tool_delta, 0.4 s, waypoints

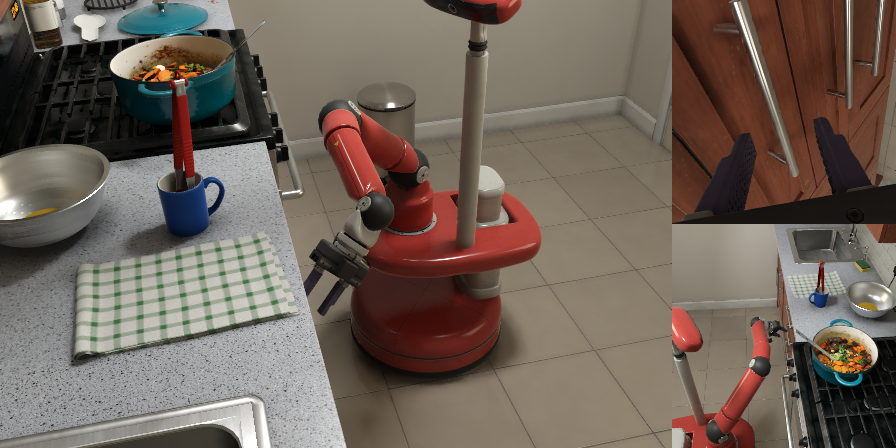R -92 956 1122, -59 68 -43, 70 70 14, 47. Camera 1645, -3 56 83, 100 5 0

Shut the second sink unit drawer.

R491520457500500500515
